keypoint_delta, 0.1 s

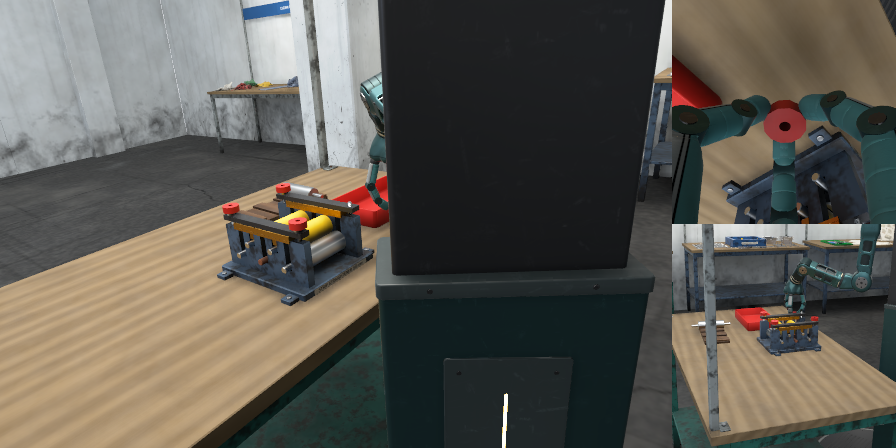R 97 325 946, 0 100 0, -34 0 -94, 26, tips 0 -20 152, 19 11 152, -19 11 152. Base. Camera 411, -3 36 93, 100 9 0

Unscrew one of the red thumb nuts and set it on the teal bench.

R520527519499500484500500517t500510495i487493493m513493493 B500500500
